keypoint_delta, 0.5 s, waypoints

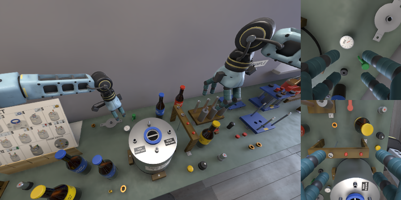R 257 294 300, 0 100 0, 26 0 -97, 67, tips 19 -42 131, 19 42 131, -19 41 131, -19 -42 131. L -174 469 355, 9 100 3, -59 3 81, 30, tips 18 23 131, 19 -23 131, -19 -23 131, -19 23 131. Base. Head 0 45. Camera 1367, 0 71 70, 100 0 0

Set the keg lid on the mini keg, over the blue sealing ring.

R500500500499500504501500496t500499500i500500500m500500500r500500500 L419572554469497491500500557t500501500i500500500m500499500r500501500 B500500500
